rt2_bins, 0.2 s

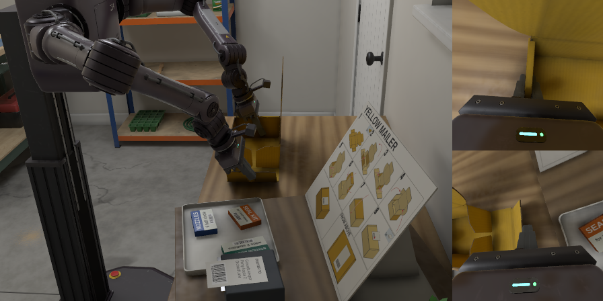R 523 -141 61, 46 25 -85, 1 -96 -28, 0. L 531 226 28, 42 1 -91, 0 -100 -2, 10. Base. Camera 640 -1331 728, -14 89 -44, 99 12 -5

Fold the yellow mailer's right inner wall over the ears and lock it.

0 130 144 141 147 128 128 220 128 129 128 128 128 128 235 128 128 128
